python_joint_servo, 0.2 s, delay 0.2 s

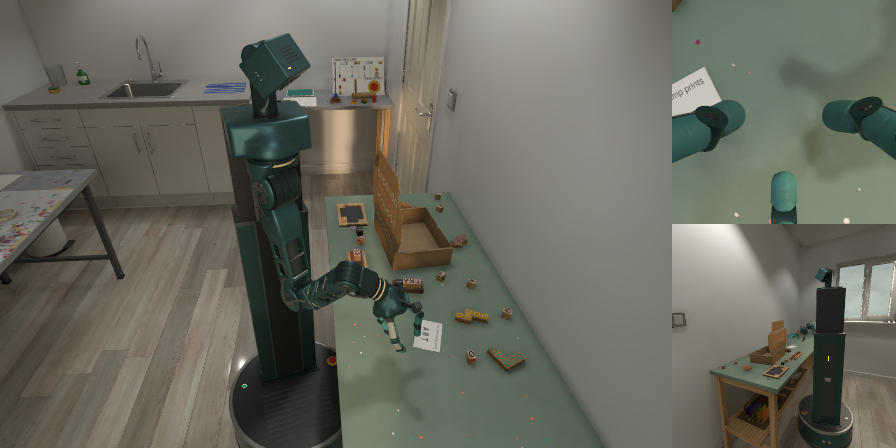R joints -28 4 136 37 -90 132, 379 251 91, 33 27 -90, 0 -96 -29, 56, tips 0 -37 152, 31 18 152, -32 18 152. Torso joints 605. Base. Camera 999 -138 929, -79 26 -55, 32 95 -1
arm.servo_j([-0.494, 0.072, 2.374, 0.652, -1.568, 2.301])
arm.gripper.move(0.056)
arm.move_thumb(0.000, -0.037, 0.152)
arm.move_index(0.031, 0.018, 0.152)
arm.move_middle(-0.032, 0.018, 0.152)
torso.move(0.605)
base.move(0.000, 0.000, 0.000)

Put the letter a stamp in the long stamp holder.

arm.servo_j([-0.717, 0.166, 2.222, 0.674, -1.462, 2.316])
arm.move_middle(-0.032, 0.019, 0.152)
